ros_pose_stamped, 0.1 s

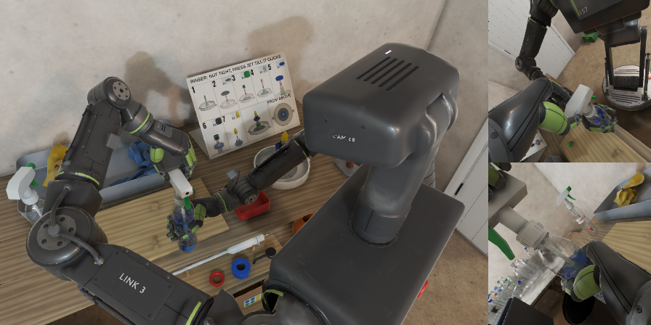R 432 68 953, -32 94 -13, 95 32 0, 8, tips 15 30 121, 21 57 123, 4 48 123, -12 58 120, -28 82 109. L 455 23 1118, 0 0 -100, 73 68 0, 21, tips 23 -29 124, 19 -69 126, 4 -61 124, -12 -59 122, -27 -61 109. Base. Camera -39 350 1694, 48 -55 -68, -75 -67 1
right_pose: {position: {x: 0.4322, y: 0.0683, z: 0.9528}, orientation: {x: -0.439, y: -0.611, z: -0.384, w: 0.535}}
right_gripper: {position: 0.0077}
right_thumb: {thumb_x: 0.0146, thumb_y: 0.0296, thumb_z: 0.1213}
right_index: {index_x: 0.0207, index_y: 0.0569, index_z: 0.1229}
right_middle: {middle_x: 0.0042, middle_y: 0.0478, middle_z: 0.1229}
right_ring: {ring_x: -0.0117, ring_y: 0.0579, ring_z: 0.1203}
right_little: {little_x: -0.0276, little_y: 0.0820, little_z: 0.1094}
left_pose: {position: {x: 0.4552, y: 0.0229, z: 1.1180}, orientation: {x: 0.398, y: 0.917, z: 0.002, w: 0.001}}
left_gripper: {position: 0.0211}
left_thumb: {thumb_x: 0.0227, thumb_y: -0.0289, thumb_z: 0.1239}
left_index: {index_x: 0.0191, index_y: -0.0692, index_z: 0.1255}
left_middle: {middle_x: 0.0040, middle_y: -0.0607, middle_z: 0.1244}
left_ring: {ring_x: -0.0123, ring_y: -0.0595, ring_z: 0.1216}
left_little: {little_x: -0.0271, little_y: -0.0613, little_z: 0.1092}
base: {forward: 0.0000, left: 0.0000, turn_left: 0.000}

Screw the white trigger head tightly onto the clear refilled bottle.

right_pose: {position: {x: 0.4560, y: 0.0658, z: 0.9624}, orientation: {x: -0.433, y: -0.620, z: -0.371, w: 0.538}}
right_gripper: {position: 0.0000}
right_thumb: {thumb_x: 0.0196, thumb_y: 0.0554, thumb_z: 0.1121}
right_index: {index_x: 0.0199, index_y: 0.0455, index_z: 0.1188}
right_middle: {middle_x: 0.0044, middle_y: 0.0453, middle_z: 0.1219}
right_ring: {ring_x: -0.0117, ring_y: 0.0586, ring_z: 0.1203}
right_little: {little_x: -0.0275, little_y: 0.0826, little_z: 0.1095}
left_pose: {position: {x: 0.4826, y: 0.0229, z: 1.1249}, orientation: {x: 0.339, y: 0.941, z: 0.003, w: 0.000}}
left_gripper: {position: 0.0064}
left_thumb: {thumb_x: 0.0077, thumb_y: -0.0600, thumb_z: 0.1098}
left_index: {index_x: 0.0206, index_y: -0.0461, index_z: 0.1175}
left_middle: {middle_x: 0.0041, middle_y: -0.0527, middle_z: 0.1209}
left_ring: {ring_x: -0.0123, ring_y: -0.0594, ring_z: 0.1216}
left_little: {little_x: -0.0272, little_y: -0.0612, little_z: 0.1093}
base: {forward: 0.0001, left: 0.0000, turn_left: 0.000}
